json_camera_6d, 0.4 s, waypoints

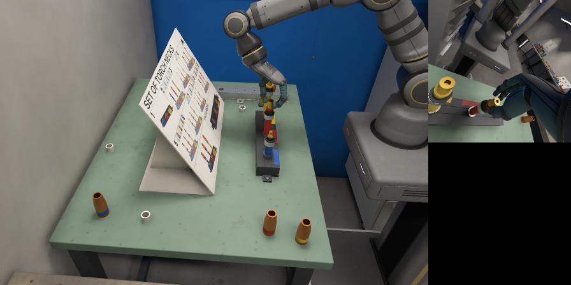R 152 -111 867, 0 77 64, 82 36 -44, 21, tips 12 23 105, 20 56 106, 5 56 105. Base. Camera 627, 0 -77 -64
{"arm": {"position": [0.152, -0.111, 0.867], "rotation": [0.572, -0.527, 0.628, 0.820, 0.364, -0.441], "gripper": 0.021, "thumb": [0.012, 0.023, 0.105], "index": [0.020, 0.056, 0.106], "middle": [0.005, 0.056, 0.105]}, "base": [0.000, 0.000, 0.000]}

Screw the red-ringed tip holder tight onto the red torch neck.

{"arm": {"position": [0.153, -0.111, 0.866], "rotation": [0.582, -0.526, 0.619, 0.813, 0.373, -0.447], "gripper": 0.006, "thumb": [0.013, 0.030, 0.105], "index": [0.020, 0.046, 0.106], "middle": [0.005, 0.049, 0.105]}, "base": [0.000, -0.001, 0.000]}
